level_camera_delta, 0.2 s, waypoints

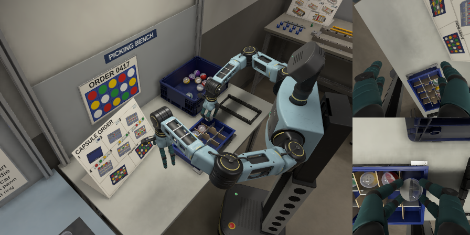R 190 1068 1035, 0 100 0, 66 0 75, 29, tips 18 -23 130, 19 23 130, -19 23 130, -19 -23 130. L -56 910 662, 0 100 0, -40 0 92, 112, tips 18 66 131, 19 -66 131, -19 -66 131, -19 66 131. Base. Camera 1160, 0 72 69, 100 0 0

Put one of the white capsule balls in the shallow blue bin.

R499509500500500500485t500507498i500489496m500489496r500511497 L500500500t500500500i500500500m500500500r500500500 B500500500
